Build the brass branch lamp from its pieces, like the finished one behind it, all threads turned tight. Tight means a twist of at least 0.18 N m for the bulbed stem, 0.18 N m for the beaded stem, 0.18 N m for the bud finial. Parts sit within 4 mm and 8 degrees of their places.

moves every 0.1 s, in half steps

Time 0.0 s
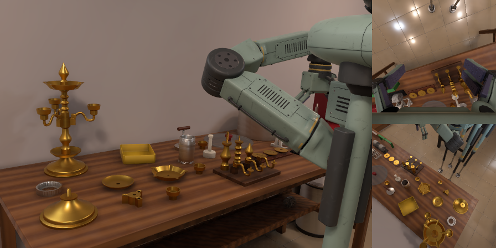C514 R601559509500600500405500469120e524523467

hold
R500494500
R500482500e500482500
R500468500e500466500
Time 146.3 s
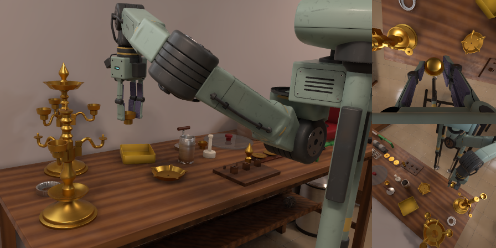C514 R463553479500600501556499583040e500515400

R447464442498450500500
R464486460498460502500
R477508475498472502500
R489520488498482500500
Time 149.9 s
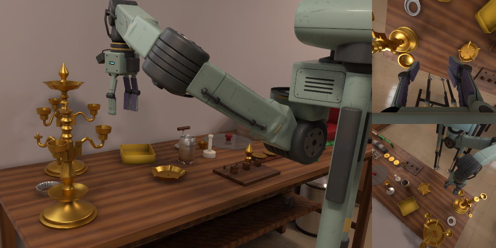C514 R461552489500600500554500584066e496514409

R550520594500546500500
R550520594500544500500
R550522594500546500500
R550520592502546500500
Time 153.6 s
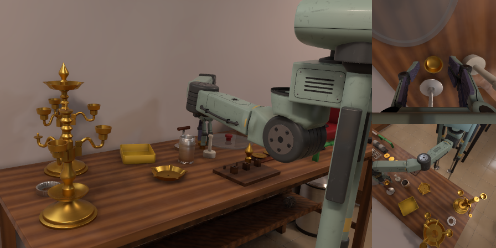C514 R526609610500600500530500405066e516549520

R500522502
R500510500
R500502500
hold
hold
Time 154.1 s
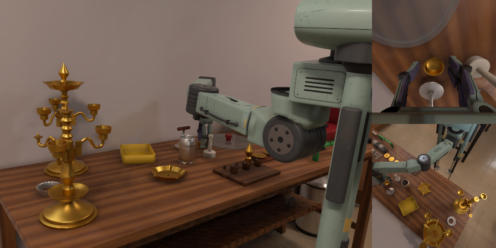C514 R526611610500600500530500405066e516550520

hold
R500500500500500500460
hold
hold
hold
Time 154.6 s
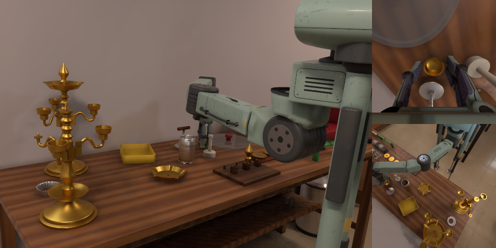C514 R526611610500600500530500405052e516550520

hold
hold
hold
hold
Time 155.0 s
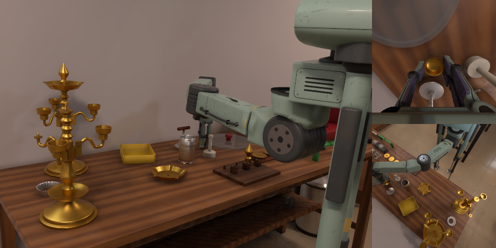C514 R526611610500600500530500405040e516550520

hold
hold
R500486500
R500460500
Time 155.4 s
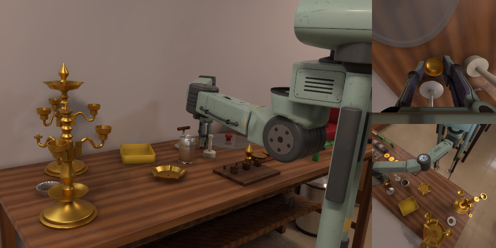C514 R526609610500600500530500405040e516550520

R502432496
R508408490500502500500
R513400475
R518404459500504500500
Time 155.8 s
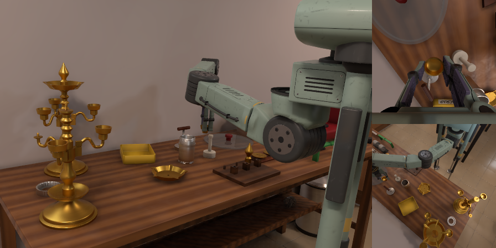C514 R528590606500600500529501404040e515540518

R513414443
R497426430498504498500
R472440421498506498500
R448458420498506498500
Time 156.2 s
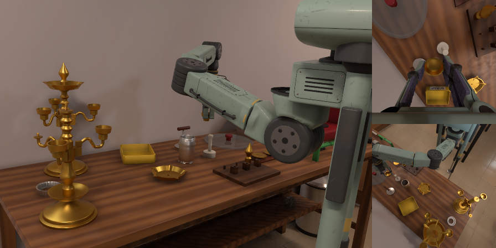C514 R525575591500600501525501403040e505531506

R434476421498506498500
R424486421
R422490423498504500500
R422490423498504500500
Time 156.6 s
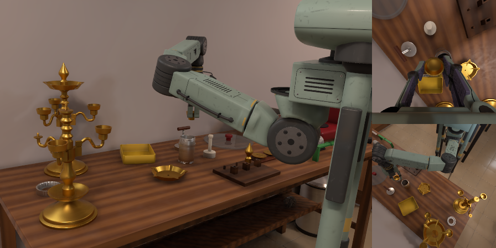C514 R509571574500600501521501402040e492529489

R424488423498504500500
R422488423498504500500
R425488425500506500500
R426488423e473510425
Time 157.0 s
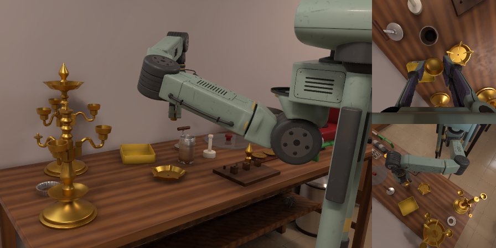C514 R492568557500600501518501402040e485529472

R426486423498504500500e479508429
R426486423498504500500e487498427
R426486423498504500500e496476422
R428486423498504500500e501474426
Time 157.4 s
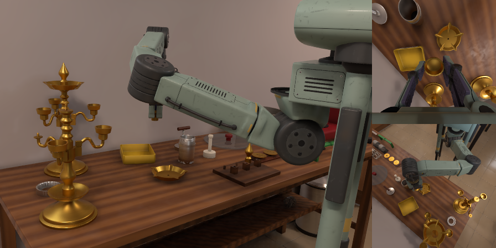C514 R476565540500600500515500401040e481528455

R426484421500504500500
R428486421500506500500
R428486423
R428486423498504500500
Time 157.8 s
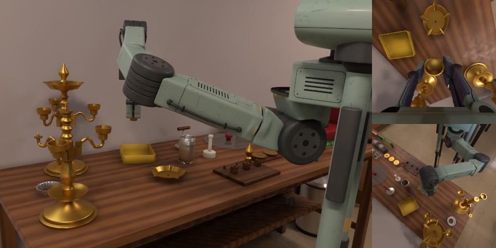C514 R460562523500600500512500401040e481527441

R426484421498504500500
R428486421500504500500
R428486421500504500500
R428486423500504502500e512484463
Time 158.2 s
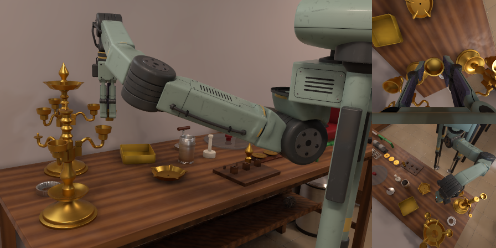C514 R444559506501600500508500400040e482527430

R426486421498504502500e517474467
R428484423e511482477
R424484421500502500500e505494486
R426486423500504500500e504498492
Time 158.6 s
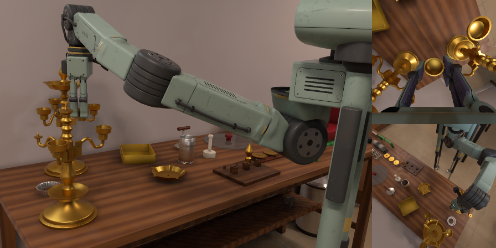C514 R428556489501600501506500400040e485524425

R426486421
R428486423498502502500
R429488427498502502500
R433488433500502502500
